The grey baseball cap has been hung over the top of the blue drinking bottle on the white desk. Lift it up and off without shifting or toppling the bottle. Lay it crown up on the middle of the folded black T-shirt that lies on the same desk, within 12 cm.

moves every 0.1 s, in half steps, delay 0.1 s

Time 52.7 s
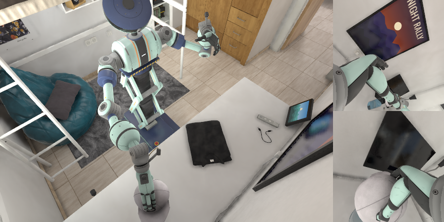C556 R476726292503599484519484403096t515486621i521606624m504614620r487615616e416698391 L547657463444490418418488557096t515512623i521394624m504394625r487393622e564733553

R533484547497488498500
R539488559496486499500t500510503i500495502m500498501r500501500
R547490569496482499500
R555492578498480499500
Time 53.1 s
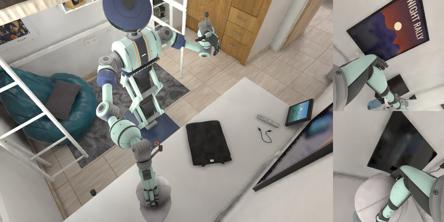C556 R480727298503599484523484404096t515485621i521604625m504612621r487616616e413700391 L547657463444490418418488557096t515512623i521394624m504394625r487393622e564733553

R559498586501480498500e538518509
R563500591500478500500t501511503i500495502m500499501r500499500e542522510
R565502592500478500500
R563506591501478498500
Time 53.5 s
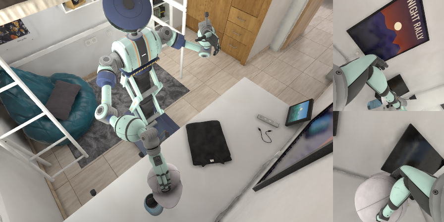C556 R495727317506599484539483409096t515487622i521605625m504611622r487615616e410706391 L547657463444490418418488557096t515512623i521394624m504394625r487393622e564733553

R557512586501480498500i499493502m500499500
R558514585500480500500
R559516586500480500500
R559520586500480500500
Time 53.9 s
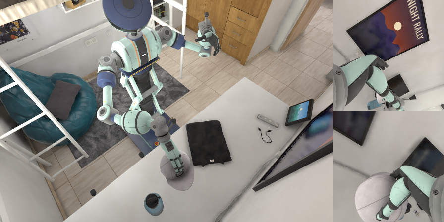C556 R507729333508599485550483415096t515488622i521605625m504610622r487615616e411708391 L547657463444490418418488557096t515512623i521394624m504394625r487393622e564733553

R558522585500480500500
R557526582503480500500e563522518
R557530582503480500500e564526520
R556534584500478500500e563528522
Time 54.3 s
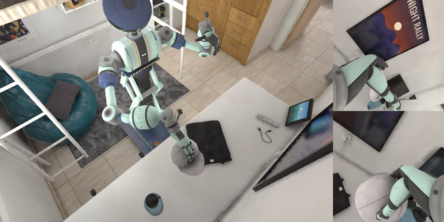C556 R522736353511599487564483425096t515488622i521604625m504610622r487615616e418713393 L547657463444490418418488557096t515512623i521394624m504394625r487393622e564733553

R556536581500480500500
R556540581500480500500
R552544578500480500500
R551548577501480498500
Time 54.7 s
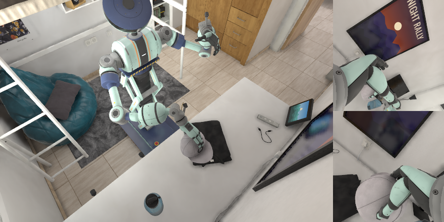C556 R533743368512599488574483434096t515489622i521604625m504610622r487615616e424717396 L547657463444490418418488557096t515512623i521394624m504394625r487393622e564733553

R550552574501480498500t499508502i500492502m500499501r500501500
R549558573500478500500
R547562569500480500500
R544566565500480500500
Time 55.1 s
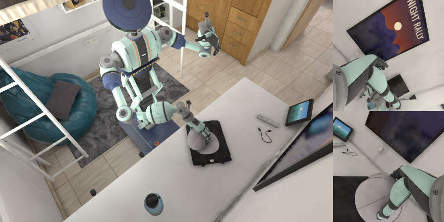C556 R545755383514599491583483447096t515489623i521603625m504609623r487616616e432722400 L547657463444490418418488556096t515512623i521394624m504394625r487393622e564733553

R541574563500480500500t501509502m500499500r500499500
R537574558500484500500
R531578553500490500500e552520541
R527576546500492500500
